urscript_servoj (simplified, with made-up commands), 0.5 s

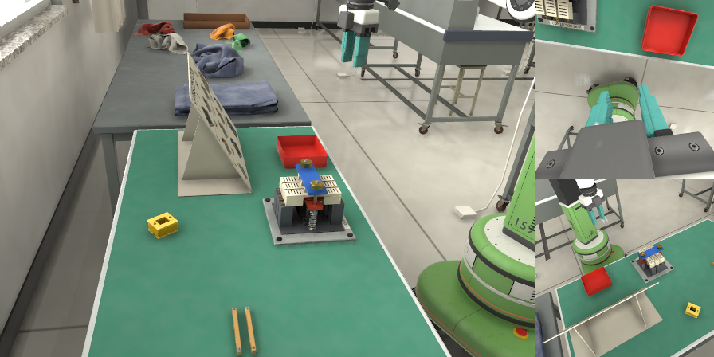R joints 98 100 -86 136 100 -86 40, 636 -245 338, 0 0 -100, -4 -100 0, 38. Torso joints 513. Base. Camera 1409 638 639, -46 -74 -49, -86 50 4
servoj([1.7140, 1.7436, -1.4968, 2.3759, 1.7438, -1.5000, 0.6981])
rq_move(152)
set_torso([0.513])
set_base([0.000, 0.000, 0.0000])

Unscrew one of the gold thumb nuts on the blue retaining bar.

servoj([1.3685, 1.7103, -1.5822, 2.1924, 1.6726, -1.4803, 0.8727])
